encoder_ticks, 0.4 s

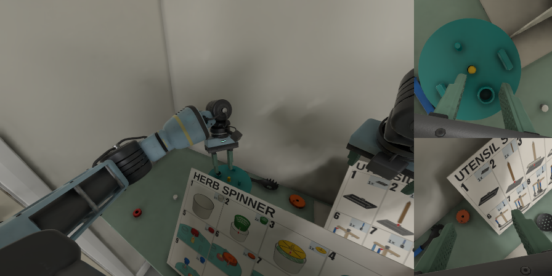R joints 140 39 -91 114 -101 107 109, 514 -220 323, 44 -35 -83, -63 -78 -1, 74. L joints 101 18 -58 65 -95 110 -94, 570 114 159, -28 -23 -93, -64 77 1, 44. Torso joints 402. Base. Head 21 34. Camera 198 32 545, 77 30 -56, 36 -93 0
3638,2488,1009,3346,900,3269,3288,74,3193,2248,1393,2792,972,3300,977,44,402,0,0,2048,2291,2437

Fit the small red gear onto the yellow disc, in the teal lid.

3638,2489,1009,3346,900,3269,3288,74,3136,2314,1435,2858,972,3221,1108,44,402,0,0,2048,2291,2437
